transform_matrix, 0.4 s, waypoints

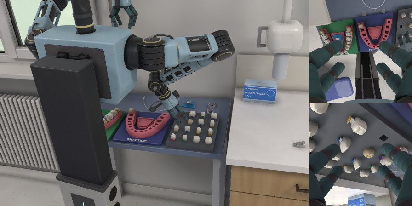R 324 -218 103, 31 -30 -90, 72 69 2, 56, tips 18 -36 131, 19 36 131, -19 35 131, -19 -35 131. L 432 61 480, 0 0 -100, 0 -100 0, 50, tips 19 33 131, 19 -33 131, -19 -33 131, -19 33 131. Base. Camera -851 -679 913, 78 38 -50, 40 -91 -8
right matrix: -0.621 0.722 0.307 0.324 0.659 0.692 -0.295 -0.218 -0.425 0.019 -0.905 0.103; gripper: 0.056; thumb: 0.018 -0.036 0.131; index: 0.019 0.036 0.131; middle: -0.019 0.035 0.131; ring: -0.019 -0.035 0.131
left matrix: 1.000 0.001 -0.002 0.432 0.001 -1.000 0.000 0.061 -0.002 0.000 -1.000 0.480; gripper: 0.050; thumb: 0.019 0.033 0.131; index: 0.019 -0.033 0.131; middle: -0.019 -0.033 0.131; ring: -0.019 0.033 0.131
base: 0.000 0.000 0.000

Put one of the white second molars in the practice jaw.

right matrix: -0.170 0.982 0.082 0.276 0.881 0.189 -0.434 -0.374 -0.442 -0.001 -0.897 0.086; middle: -0.019 0.036 0.131; ring: -0.019 -0.036 0.131
left matrix: 1.000 0.001 -0.001 0.431 0.001 -1.000 0.001 0.061 -0.001 -0.001 -1.000 0.480
